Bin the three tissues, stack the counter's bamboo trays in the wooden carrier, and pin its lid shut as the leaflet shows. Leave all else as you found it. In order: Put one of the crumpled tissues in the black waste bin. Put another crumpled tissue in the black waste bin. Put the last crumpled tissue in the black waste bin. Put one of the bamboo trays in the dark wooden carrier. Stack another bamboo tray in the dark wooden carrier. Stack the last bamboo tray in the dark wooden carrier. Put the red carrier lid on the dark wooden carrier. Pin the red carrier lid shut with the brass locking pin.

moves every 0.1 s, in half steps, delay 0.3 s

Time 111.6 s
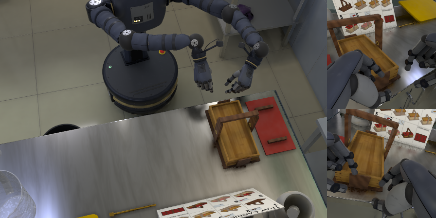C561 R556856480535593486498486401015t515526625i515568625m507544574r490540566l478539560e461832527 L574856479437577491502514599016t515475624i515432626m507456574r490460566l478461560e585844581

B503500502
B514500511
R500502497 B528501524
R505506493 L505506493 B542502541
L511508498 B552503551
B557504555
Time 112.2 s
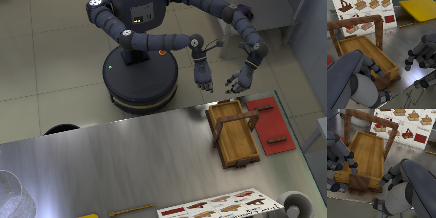C561 R556855479535592486498486401015t515526625i515568625m507544574r490540566l478539560e462832525 L575855478437577490502514599016t515475624i515432626m507456574r490460566l478461560e586844578

R501500501 L501500501 B558504555
B555504550
B548504543
R499498501 B537503533
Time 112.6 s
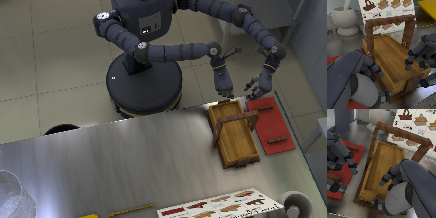C561 R582856471537593491510486401015t515526625i515568625m507544574r490540566l478539560e483832507 L601856473438577483490514599016t515475624i515432626m507456574r490460566l478461560e599844574

R497496503 B523502519
L491494502
R490494501 L489492499
hold
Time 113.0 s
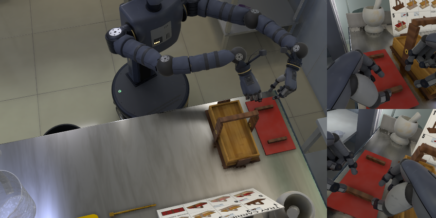C561 R608856468537593495521486403015t515526625i515568625m507544574r490540566l478539560e506832491 L626857472441577476479514597016t515475624i515432626m507456574r490460566l478461560e613844573

hold
L504504499
hold
hold
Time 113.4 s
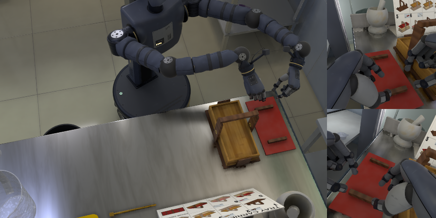C561 R611855468538592496523486404015t515526625i515568625m507544574r490540566l478539560e508832490 L629855472441577475477514596016t515475624i515432626m507456574r490460566l478461560e614844573

hold
hold
hold
R500512497 L500512497 B500500500
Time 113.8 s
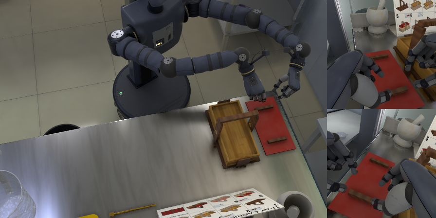C561 R611856468538593496523486404015t515526625i515568625m507544574r490540566l478539560e508832489 L630856472441577475477514596016t515475624i515432626m507456574r490460566l478461560e614844572

R500526494 L500526494
R502542493 L502542493
R503552492 L502552490
R502554490 L502554490
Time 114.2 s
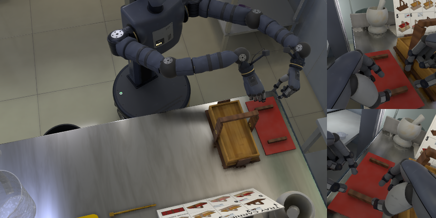C561 R611857468538593496523486404015t515526625i515568625m507544574r490540566l478539560e508833489 L630857472441577475477514596016t515475624i515432626m507456574r490460566l478461560e614845572

R502552490 L502552490
R502544493 L502544493
R502538496 L500538494
R500530494 L500530497
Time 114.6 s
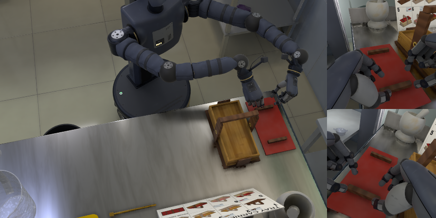C561 R612867466538593496523486404015t515526625i515568625m507544574r490540566l478539560e507838487 L630867470441577475477514596016t515475624i515432626m507456574r490460566l478461560e614850572

R499524496500502500500e499506499 L500522497
L499512499
R500504500t500499500 L499504499
Lt500500501
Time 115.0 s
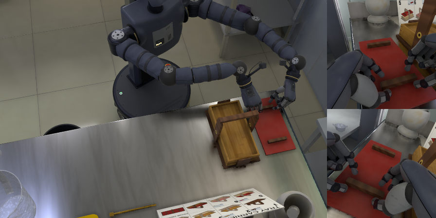C561 R612876464538593496523486404015t515526625i515568625m507544574r490540566l478539560e507843486 L630876469441577475477514596016t515475624i515432626m507456574r490460566l478461560e614855571

hold
Rt500504500i500496500 Lt499498501i500506500
Rt500505500 Lt499495500
Ri500496500 Lt499494500i500507500
Rt499505500i500495500 Lt499494500i501507500
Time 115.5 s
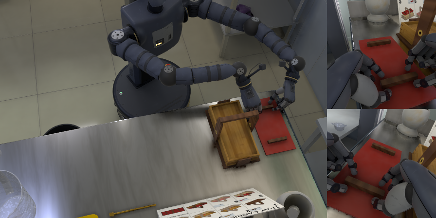C561 R612877464538593495522486404015t515526624i515568625m507544574r490540566l478539560e507843486 L630877468441577475477514596016t516475624i515432626m507456574r490460566l478461560e614856570

Rt499504500 Lt499495500i501507500
Rt499505500i500495500 Lt499495500i501507500
Rt499505500i500495500 Lt499494499i500502499
Rt499500500i500495500 Lt500493498i502510497
